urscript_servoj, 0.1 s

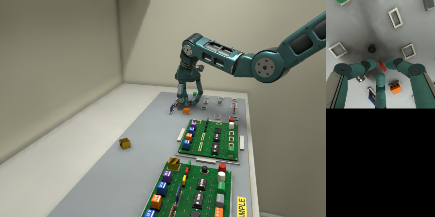R joints 41 40 64 -22 -73 -149, 470 -397 35, -6 1 -100, -30 95 3, 22, tips 0 -19 153, 16 9 153, -17 10 152. Torso joints 672. Base. Camera 560 524 388, 1 -92 -38, -100 -1 0
servoj([0.7141, 0.6955, 1.1242, -0.3897, -1.2748, -2.5965])
rq_move(218)
set_thumb([0.000, -0.019, 0.153])
set_index([0.016, 0.009, 0.153])
set_middle([-0.017, 0.010, 0.152])
set_torso([0.672])
set_base([0.000, 0.000, 0.0000])

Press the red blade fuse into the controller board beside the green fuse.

servoj([0.7140, 0.6923, 1.1230, -0.3909, -1.2701, -2.5939])
set_index([0.016, 0.010, 0.153])
set_middle([-0.017, 0.009, 0.152])
set_base([0.000, 0.000, -0.0002])
